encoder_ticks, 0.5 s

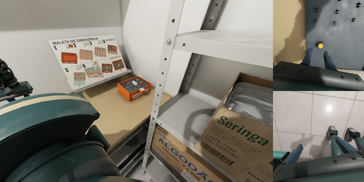R joints -58 4 8 80 -158 25 -40, -104 -300 478, -1 0 -100, -31 95 0, 110. L joints 91 143 -85 84 -91 96 22, -47 698 967, 1 0 -100, -99 16 -1, 36. Torso joints 374. Base. Head 46 35. Camera 90 63 1318, 57 58 -58, 72 -70 0
1393,2093,2143,2960,250,2332,1598,110,3084,3671,1082,3001,1012,3135,2297,36,374,0,0,2048,2569,2451

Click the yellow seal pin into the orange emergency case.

1394,2093,2143,2959,250,2331,1598,110,3106,3669,1045,2971,991,3107,2267,36,374,0,0,2048,2567,2451
